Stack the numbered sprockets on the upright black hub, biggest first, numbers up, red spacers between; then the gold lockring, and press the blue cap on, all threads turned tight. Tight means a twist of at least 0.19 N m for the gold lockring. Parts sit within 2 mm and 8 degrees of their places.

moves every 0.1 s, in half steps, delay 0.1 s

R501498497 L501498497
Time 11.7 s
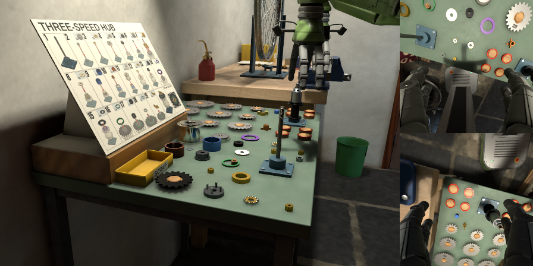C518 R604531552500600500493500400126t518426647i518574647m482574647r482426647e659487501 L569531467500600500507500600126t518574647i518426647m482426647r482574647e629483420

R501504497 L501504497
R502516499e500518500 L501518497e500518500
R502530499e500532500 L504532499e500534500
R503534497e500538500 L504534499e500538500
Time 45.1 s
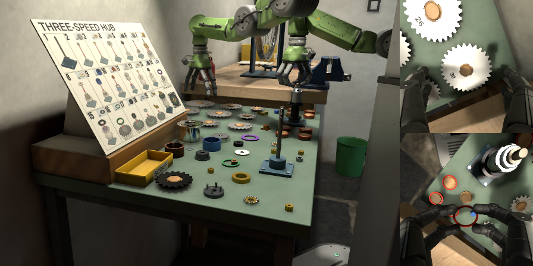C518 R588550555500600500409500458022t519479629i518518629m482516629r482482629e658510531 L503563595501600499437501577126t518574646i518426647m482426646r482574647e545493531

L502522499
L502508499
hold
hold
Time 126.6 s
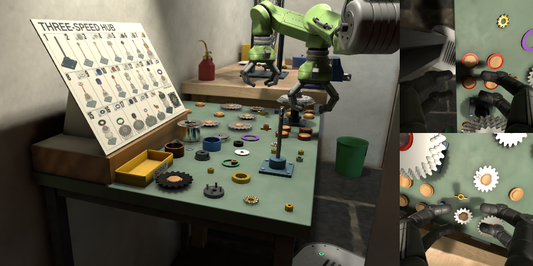C518 R556552560501600499401501489043t518471631i518529630m482529631r482471631e631502541 L584558491500600500406500534042t519529631i518471631m482471630r482529630e582498414

R432542573501490503500
R434540570501490503500
R445534560503488502500
R454528549503488502500
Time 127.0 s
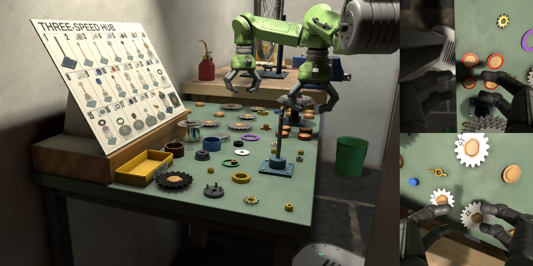C518 R542560575501600499402501482043t518471631i518529630m482529631r482471631e616501549 L584558491500600500406500534042t519529631i518471631m482471630r482529630e582498414

R467524536
R474522526
R484522518501500503500
R489520514
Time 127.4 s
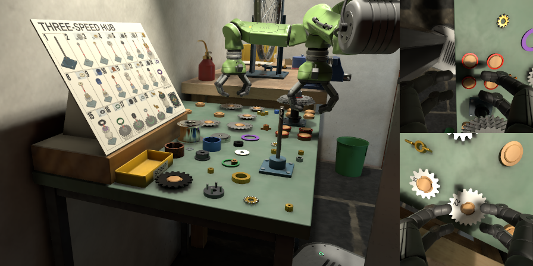C518 R535565583501600500403501478043t518471631i518529630m482529631r482471631e607498554 L584558491500600500406500534042t519529631i518471631m482471630r482529630e582498414

R494512506
R499504502
hold
hold
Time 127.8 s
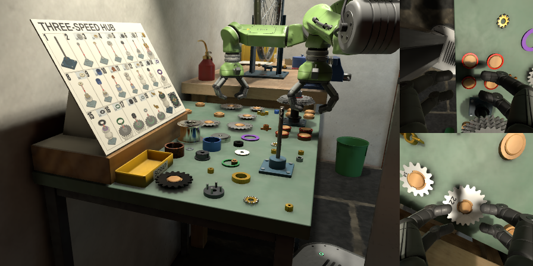C518 R534568584500600500402500478043t518471631i518529630m482529631r482471631e605497555 L584558491500600500406500534042t519529631i518471631m482471630r482529630e582498414

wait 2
Rt500499502i500502502m500501502r500498502
Rt500491509i500511510m500511510r500489510
Rt500477515i500527516m500527516r500473516
Rt500461514i500534514m500534514r500466514
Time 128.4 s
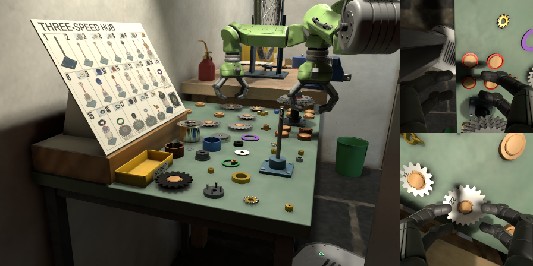C518 R534568584500600500402500478048t518468634i518532634m482532634r482468634e605497555 L584558491500600500406500534042t519529631i518471631m482471630r482529630e582498414

Rt500469508i500529507m500529507r500471507
Rt500480501i500520501m500521501r500479501
Rt500491498i500511499
Rm500505499r500495499
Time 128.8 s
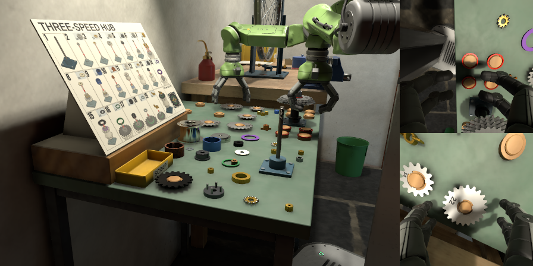C518 R534568584500600500402500478122t518431648i518569647m482569647r482431647e605497555 L584558491500600500406500534042t519529631i518471631m482471630r482529630e582498414

hold
R502488501t500510500i500493500m500494500r500506500 L503504507
R502470501t500515500i500488500m500489500r500511500 L505514518
R502452501t500513500i500488500m500488500r500512500 L507526530
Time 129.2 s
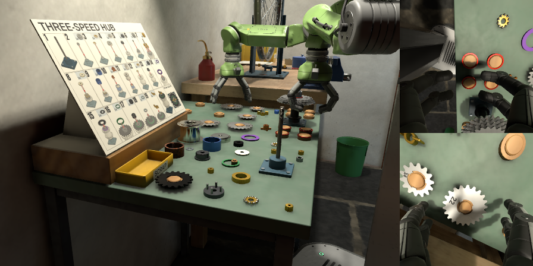C518 R534567584500600500402500478126t518428646i518573647m482573647r482427647e605497555 L584558491500600500406500534042t519529631i518471631m482471630r482529630e582499414

R503442499t500508500i500489500m500489500r500511500 L507538540
R503450499t500497501i500497501m500498501r500502501 L507540540
R503472499t500503502i500490502m500491502r500509502 L507534533
R501506498t500498500i500498500m500497500r500503500 L505528522500500500500
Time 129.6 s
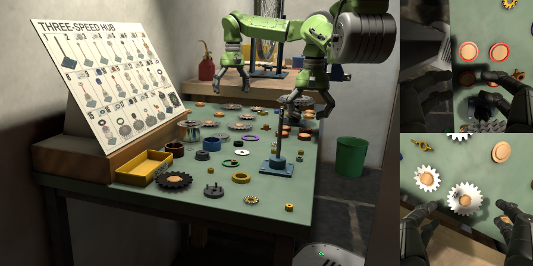C518 R534557584500600500402500478102t518441647i518559647m482560647r482440647e606495555 L585565499500600500406500534042t519529631i518471631m482471630r482529630e581504422

R500542500t500502499m500499499r500501499 L503524514
R501558498t500502498m500501498r500499498 L503518507
R503554499t500506500i500493500m500494500r500506500 L502508504
R503534499t500501500i500501500m500500499r500500499
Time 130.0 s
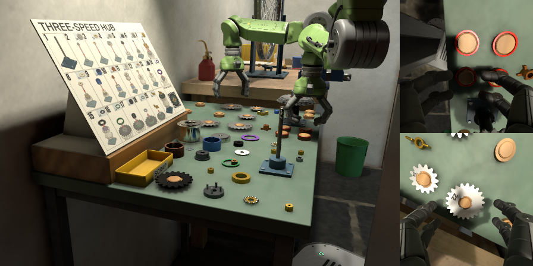C518 R534563584501600500402501478099t518441647i518556647m482557647r482443647e605497555 L586570502500600500406500534042t519529631i518471631m482471630r482529630e581507426

R503514499m500501500
Rt500498500
Ri500502499
hold
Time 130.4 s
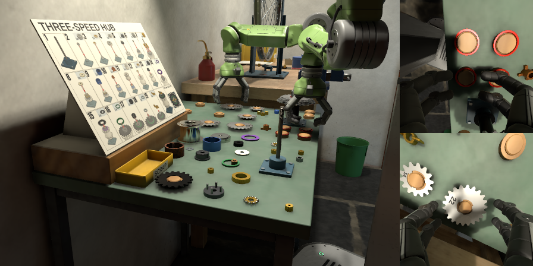C518 R534568584500600500402500478098t518443647i518556647m482556647r482444646e605498555 L586571502500600500406500534042t519529631i518471631m482471630r482529630e581507426

hold
hold
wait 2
R506508499 L503512499
R508518498 L503524499
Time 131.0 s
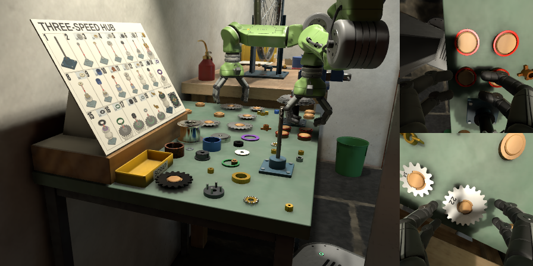C518 R534568584500600500402500478099t518443647i518557646m482557647r482443646e605498555 L586571502500600500406500534042t519529631i518471631m482471630r482529630e581507426

R508522498 L503526499
R503520499 L502520501
R502512501 L502512501
L501504498
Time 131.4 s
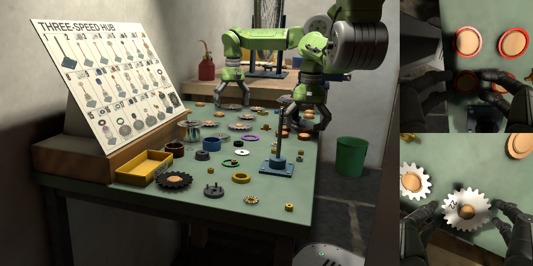C518 R535572584500600500402500478099t518443647i518557646m482557647r482443646e605499555 L586576502500600500406500534042t519529631i518471631m482471630r482529630e581507426

hold
hold
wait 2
Rt500506500i500494500m500496500r500506500 Lt500495500i500505500m500505500r500495500
hold
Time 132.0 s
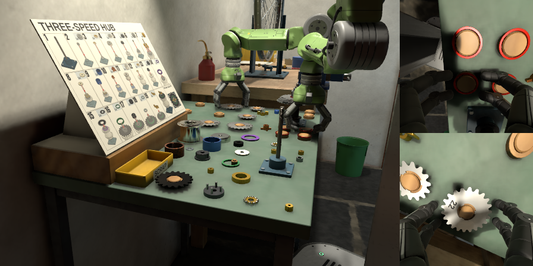C518 R535572584500600500402500478099t518443647i518557646m482557647r482443646e605499555 L586576502500600500406500534042t519529631i518471631m482471630r482529630e581507426

Rm500496500r500506500 Li500505500
Ri500494500m500496500r500506500 Lt500497499i500505500m500505500r500495500
Rt500501500i500494500m500496500r500506500 Li500505500m500505500r500495500
Rt500501500m500496500r500506500 Lt500498500i500505500
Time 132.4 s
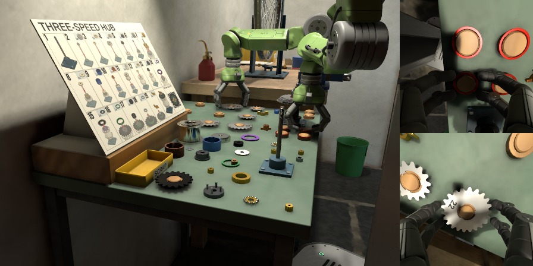C518 R535572584500600500402500478087t518448647i518551646m482553647r482449646e605499555 L586576502500600500406500534032t519524631i518476630m482476630r482524630e581507426

Rt500503500i500500501m500495500r500501501 Lt500498500i500505500m500505500r500495500
Rt500504500 Lt500497500i500505500m500505500r500495500
Rt500504500m500501500 Lt500496500i500501500r500501500
Rt500502500i500493500m500495500r500507500 Lt500496500i500500499m500499500r500501500
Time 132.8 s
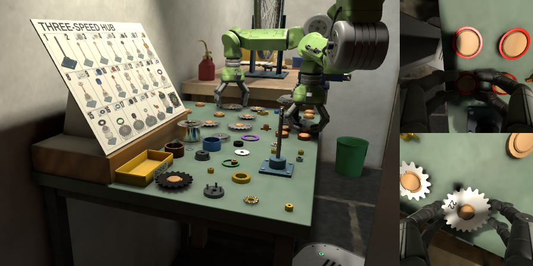C518 R535572584500600500402500478085t518450647i518550647m482549647r482451647e605499555 L586576502500600500406500534025t519521630i518481631m482481630r482519631e581507426

Rt500505500i500488499m500490500r500512499 Lt500501500i500502499m500501500r500498500
R501500498m500489500 Lt500498498i500507497m500506497r500493497
Ri500490500r500509500
R504506498t500507500i500492500m500491500r500509500 Lm500506498r500495498
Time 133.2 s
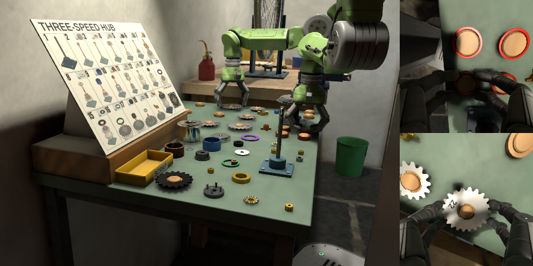C518 R534572584500600500402500478078t519452647i518546646m482546647r482455646e605498555 L586576502500600500406500534023t519520630i518481631m482481631r482519631e581507426

R503510499t500507500i500491500m500491500r500510500 Lr500494498
R506512499t500507499i500490499m500491499r500512499
R506514499t500506499i500488499m500490499r500514499
Rt500506500i500487499m500488499r500515499
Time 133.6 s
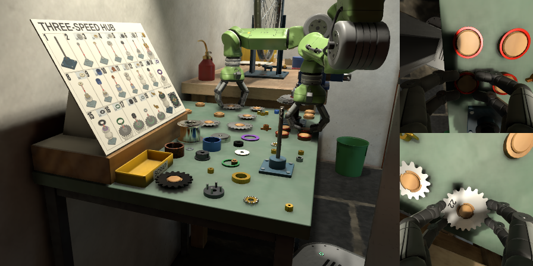C518 R534572584499600500402500478069t519458646i518543646m482542646r482456646e605498555 L586576502500600500406500534023t519520630i518481630m482482630r482519630e582507426

Rt500507500i500486499m500487499r500517499
Rt500508500i500484499m500486499r500519499
Rt500509499i500483498m500484498r500520498
Rt500510499i500481498m500483498r500522497
Rt500511499i500480498m500481498r500523497
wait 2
R506506499 L500484500
R506494499 L500466500
R505480496 L500452500
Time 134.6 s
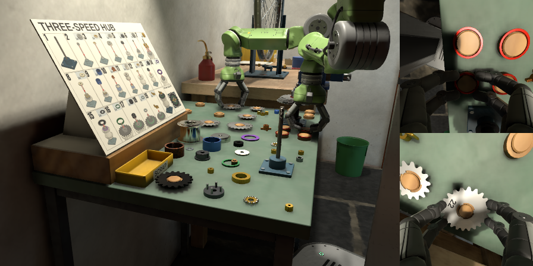C518 R534572584500600500402500478069t519458646i518543646m482542646r482456646e605498555 L586575502500600500406500534022t519520630i518482630m482482631r482519630e582507426

R508462491 L497446498
R527452472 L489446491
R547450452 L478450486
R560448436e561510463 L460458477e519494496
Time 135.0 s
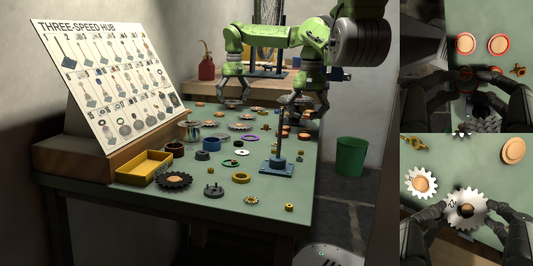C518 R537566581500600500403500478069t519458646i518543647m482542647r482456647e609499553 L584564502500600500406500534022t519520630i518482630m482482631r482519631e583505424

R563446431 L450468470
R566446430 L452484474
R566446430e535504482 L465494480e551482502
R565446428 L480500490
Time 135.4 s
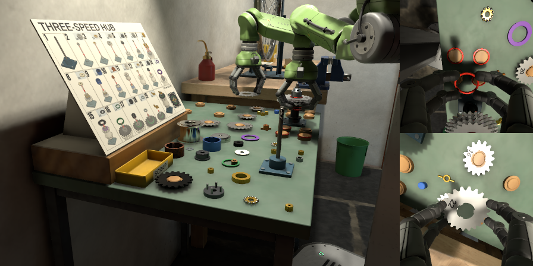C518 R549555568499600501402499478069t519458646i518543647m482542647r482456647e623502545 L575558496501600500406501534022t519520630i518482630m482482631r482519631e595503422

R564446429
R567448429
R567446429
R568452427
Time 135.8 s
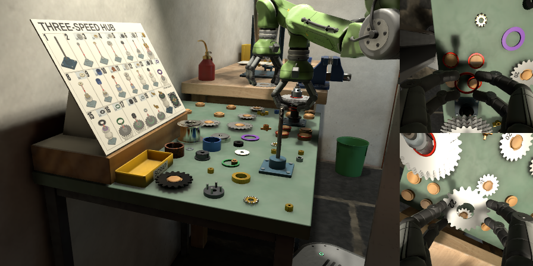C518 R562543553499600501402499478069t519458646i518543647m482542647r482456647e636502539 L573558495500600500406500534022t519520630i518482630m482482631r482519631e598502423

R569460425
R569476425
R564492429
R549510446
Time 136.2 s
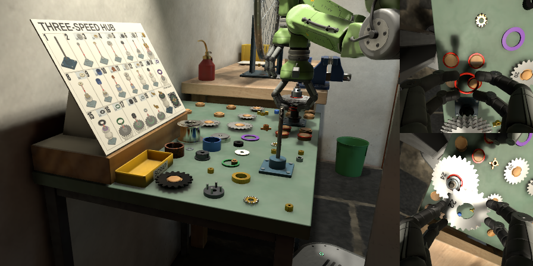C518 R577535538499600501402499478069t519458646i518543647m482542647r482456647e649499537 L573558495500600500406500534022t519520630i518482630m482482631r482519631e598502423

R532524466
R515530484
R507530493
R501518498
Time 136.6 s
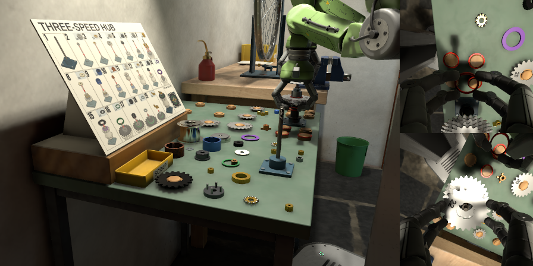C518 R584539530500600500402500478068t519458646i518542647m482542647r482456647e656502538 L573558495500600500406500534022t519520630i518482630m482482631r482519631e598502423

R500506500
hold
hold
R502500501
R502504501500498500500
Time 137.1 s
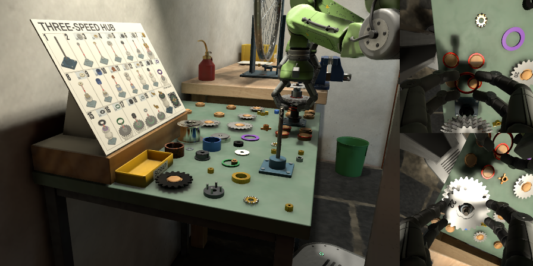C518 R584541529500600500402500478068t519458646i518542647m482542647r482456647e656503538 L573558495500600500406500534022t519520630i518482630m482482631r482519631e598502423

R499508502500496500500
R499512502e503502499
R499512502e504500500
R500510500e504500500
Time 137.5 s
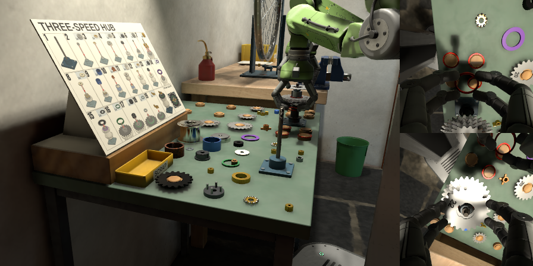C518 R584543530500600500403500476068t519458646i518542647m482542647r482456647e657504538 L573558495500600500406500534022t519520630i518482630m482482631r482519631e598502423

R500510500e504502500
R502512501
R502512501 L500498500
R500510500
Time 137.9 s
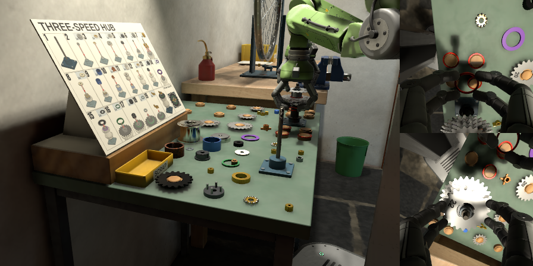C518 R584545530500600500403500476068t519458646i518542647m482542647r482456647e657504538 L573558495500600500406500534022t519520630i518482630m482482631r482519631e598502423

R500510500
R502510501
R502510501
R500510500
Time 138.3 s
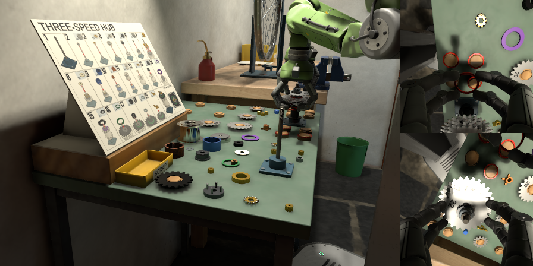C518 R584548530500600500403500476068t519458646i518542647m482542647r482456647e658505538 L573557495500600500406500534022t519520630i518482630m482482631r482519631e598502423

R500510500
R500506500
hold
hold
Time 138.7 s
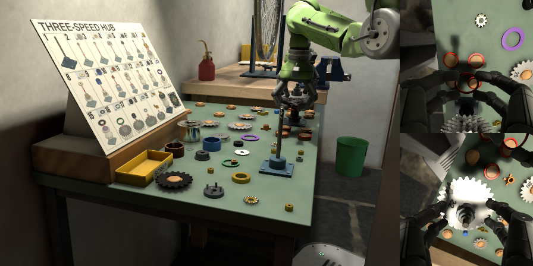C518 R584550530500600500403500476068t519458646i518542647m482542647r482456647e658506538 L573557495500600500406500534022t519520630i518482630m482482631r482519631e598502423

hold
R502502501t500508500i500483498m500484498r500520498
Rt500501500i500494500m500494500r500509500
Rt500492500i500506500m500506500r500496500
R500498500t500489500i500510500m500511500r500491500
Rt500488500i500512500m500513500r500490500
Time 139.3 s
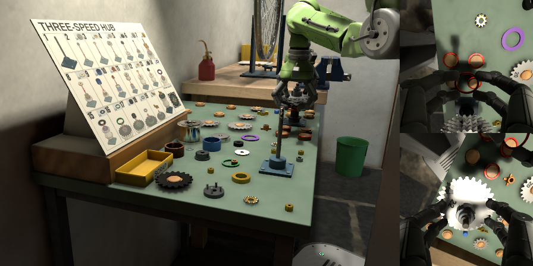C518 R584550530500600500403500476069t519458647i518542647m482542647r482456647e658506538 L573557495500600500406500534022t519520630i518482630m482482631r482519631e598502423

R500496500t500494500m500509500
R498486503500498500500t500499500i500503500m500503500r500498500
R489478510500494500500 L501498503
R470476528500486500500 L506488516
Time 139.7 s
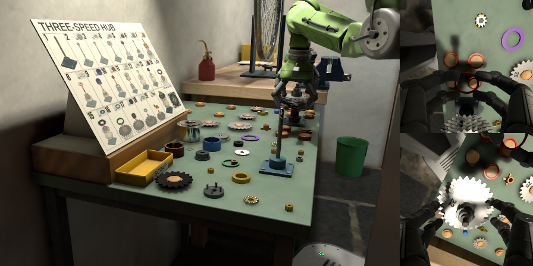C518 R584549530500600500403500476091t519447647i518553647m482554647r482447647e658506538 L573558495500600500406500534022t519520630i518482630m482482631r482519631e598502423

R451480547500476500500 L512476534
R447486568500470500500 L517460556
R456492584500468500500 L523448572
R480496594500466500500 L529440585
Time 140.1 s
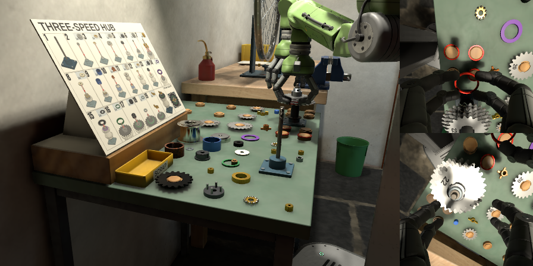C518 R575545539500600500408500461090t519447647i518553647m482554647r482447647e649503537 L575553501500600500406500534022t519520630i518482630m482482631r482519631e592504428

R503496595502466501500 L531442589
R523496586502468501500 L533454590
R532496573502472501500 L533470583
R530498553502478501500 L524494563
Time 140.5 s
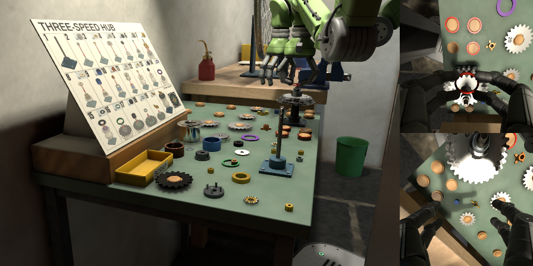C518 R574544558500600499420500441090t519447647i518553647m482554647r482447647e646500538 L581542519500600500406500534022t519520630i518482630m482482631r482519631e585505447

R523498534502486501500 L515514540
R511498516503492499500 L506528520
L503528507
L502518501
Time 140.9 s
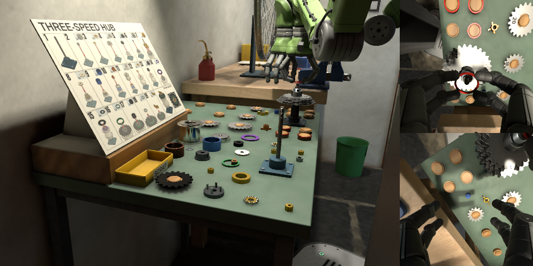C518 R579544566500600500427499432090t519447647i518553647m482554647r482447647e648499538 L584544529500600499406500534022t519520630i518482630m482482631r482519631e584506457

Le499466483
hold
hold
hold
hold
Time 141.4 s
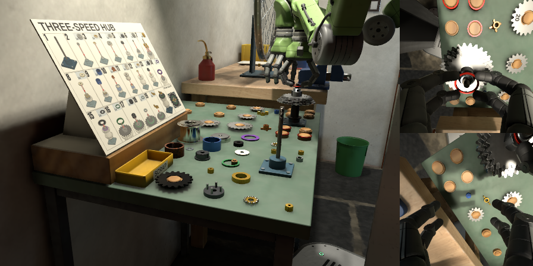C518 R579544566500600500427500431090t519447647i518553647m482554647r482447647e648499538 L584546530500600500406500534022t519520630i518482630m482482631r482519631e584508457

L500500496
hold
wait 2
L500502500
L500506500
